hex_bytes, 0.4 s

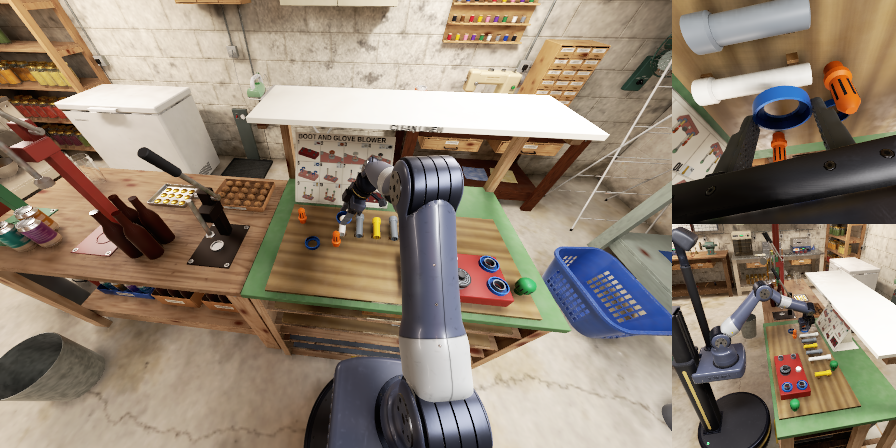R 30 600 601, -40 91 5, 0 5 -100, 57. Base. Camera 703, 0 73 68, 100 0 0

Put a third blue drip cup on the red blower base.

B2BBD65AB57987C343922800800800
